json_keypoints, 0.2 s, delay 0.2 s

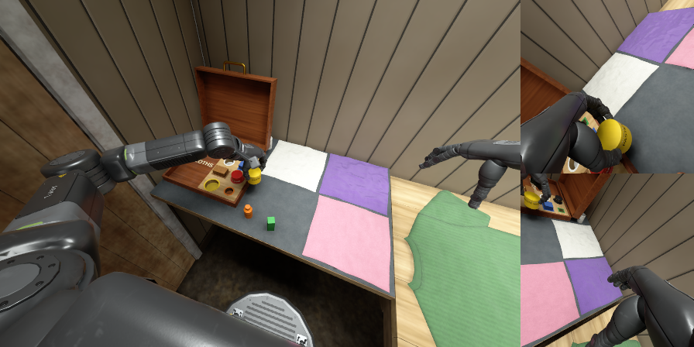R 451 -300 1101, 0 0 -100, 82 57 0, 96, tips 15 -12 123, 21 106 124, 4 106 125, -13 107 122, -28 104 102. L 474 179 946, 0 0 -100, -92 39 -1, 45, tips 14 -16 124, 24 -75 125, 6 -76 125, -10 -43 56, -22 -42 51. Base. Head 18 48. Camera 73 23 1429, 62 21 -75, 31 -95 -1
{"right": {"points": [451.1, -299.6, 1221.1, 403.5, -332.7, 1101.1, 498.7, -266.5, 1101.2], "thumb": [15.0, -12.1, 123.0], "index": [21.1, 105.7, 124.2], "middle": [4.0, 106.3, 125.3], "ring": [-12.5, 106.7, 121.6], "little": [-28.1, 104.4, 102.2]}, "left": {"points": [473.9, 179.5, 1066.4, 444.5, 191.4, 946.2, 504.3, 166.4, 946.6], "thumb": [14.1, -15.6, 124.3], "index": [23.6, -74.7, 125.2], "middle": [5.9, -76.0, 125.5], "ring": [-9.9, -43.1, 55.9], "little": [-21.6, -41.6, 51.4]}, "base": [0.0, 0.0, 0.000], "head": [0.316, 0.839]}

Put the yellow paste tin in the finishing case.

{"right": {"points": [450.8, -299.1, 1221.5, 403.2, -332.2, 1101.5, 498.4, -266.0, 1101.5], "thumb": [14.9, -12.0, 123.1], "index": [21.1, 105.6, 124.3], "ring": [-12.6, 106.7, 121.6]}, "left": {"points": [461.5, 241.4, 1067.9, 438.5, 250.1, 947.8, 485.2, 232.4, 948.0], "thumb": [14.8, -33.5, 121.3], "index": [22.8, -66.1, 124.2], "middle": [5.6, -66.7, 123.3], "ring": [-10.2, -42.6, 56.0], "little": [-20.9, -40.7, 52.2]}}
